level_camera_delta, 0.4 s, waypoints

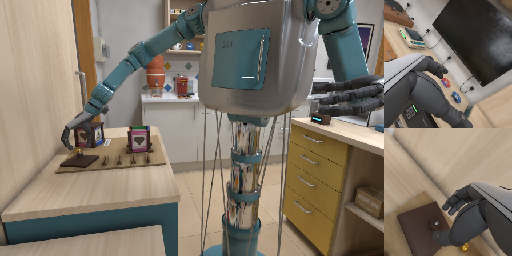R -439 296 853, 0 100 0, -93 0 -38, 44, tips 15 17 124, 24 76 125, 6 77 125. L 255 49 446, -91 15 38, 36 -16 92, 96, tips 15 12 123, 21 -106 124, 4 -106 125. Base. Camera 375, 0 25 97, 100 -1 0

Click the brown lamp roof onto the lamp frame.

R500522500500499501494t501507499i501496500m500496500
